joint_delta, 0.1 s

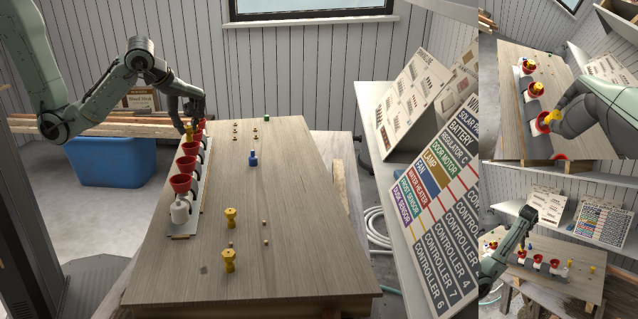R joints 28 1 129 32 -105 -42, 471 -80 886, 0 0 -100, 87 49 0, 10, tips 20 35 148, 21 74 150, 8 54 76, -14 51 67. Torso joints 620. Base. Camera 396 -1098 1264, 19 88 -44, 97 -24 -7

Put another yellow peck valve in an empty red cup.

R500497492499508495490t501512497i502489497m500500500r500499501 B500500500
